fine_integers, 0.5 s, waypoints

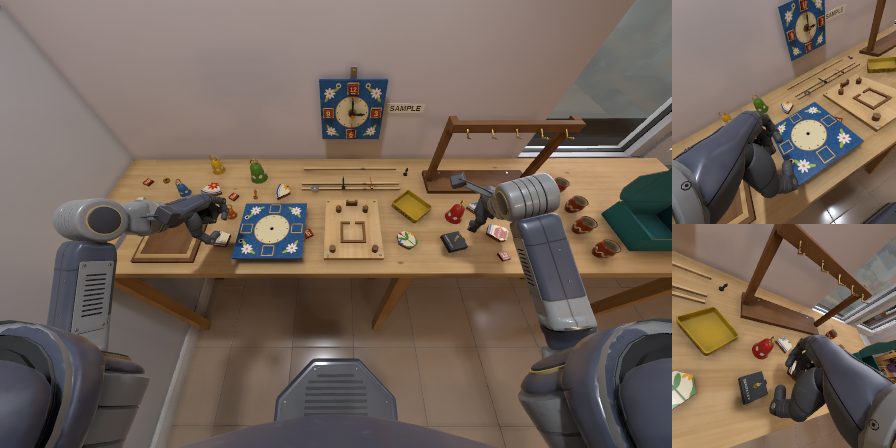R 478 -356 974, 0 1 -100, 86 -51 0, 18, tips 17 24 106, 17 70 107, 6 43 75, -10 40 66, -21 39 60. L 439 264 998, 0 -34 -94, -98 17 -6, 18, tips 17 -24 107, 17 -70 107, 6 -44 74, -10 -40 66, -21 -39 59. Base. Head 0 55. Camera 110 -7 1487, 57 0 -82, 0 -100 0
47822,-35607,97388,-27266,-15519,-77,1814,1731,2355,10645,1691,6990,10743,590,4348,7461,-970,4018,6574,-2136,3881,5954,43927,26368,99794,18573,-22184,3812,1775,1734,-2402,10671,1707,-6998,10741,604,-4355,7418,-982,-3987,6588,-2122,-3886,5942,0,0,0,-28,9585

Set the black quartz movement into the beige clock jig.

47603,-35026,97710,-27316,-15556,-53,1936,1735,2347,10646,1653,6978,10708,583,4353,7410,-974,4024,6562,-2066,3850,6014,43656,26900,99744,18554,-22180,3859,1790,1728,-2384,10678,1706,-7011,10746,603,-4317,7418,-989,-4035,6601,-2141,-3890,5856,265,-378,-110,-30,9583
